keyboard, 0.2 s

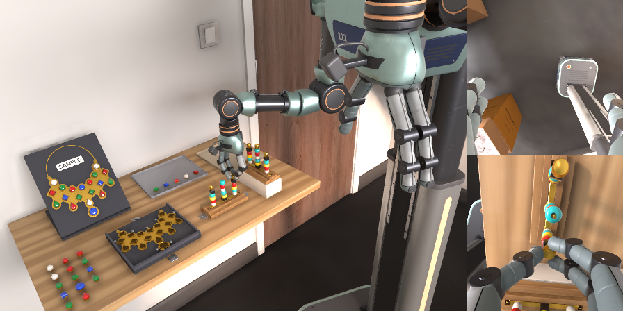R -48 642 1012, 1 100 0, -73 0 68, 3, tips 0 -10 145, 12 11 146, -12 10 146. L 163 244 427, 0 100 0, -29 0 96, 126, tips 0 75 145, 12 -74 147, -12 -74 147. Base. Camera 739, -4 49 87, 100 8 0

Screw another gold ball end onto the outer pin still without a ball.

R> a1 e24 x3
